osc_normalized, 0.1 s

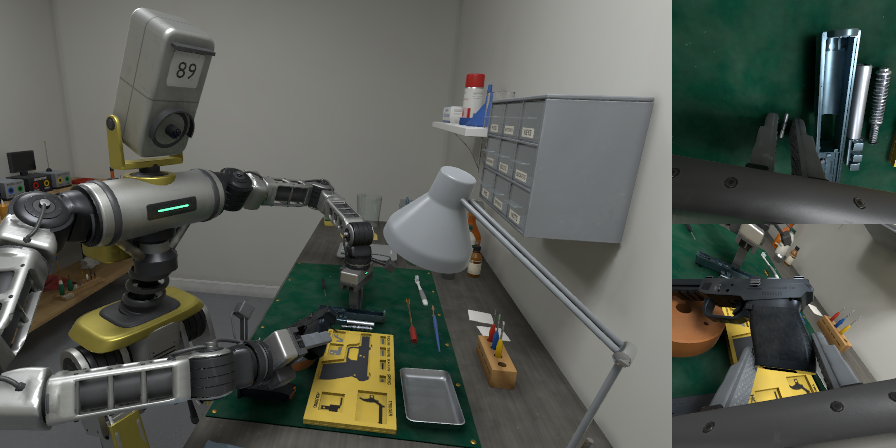R 467 14 988, 16 96 -23, 67 7 74, 57. L 367 350 895, 0 0 -100, 12 -99 0, 14. Base. Camera 842 -518 1401, -51 82 -27, 84 54 4

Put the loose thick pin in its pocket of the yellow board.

[0.000, 0.000, 0.000, 0.000, 0.000, 0.000, 0.15, 0.000, 0.000, 0.000, 0.000, 0.000, 0.000, 0.99, 0.000, 0.000, 0.000]
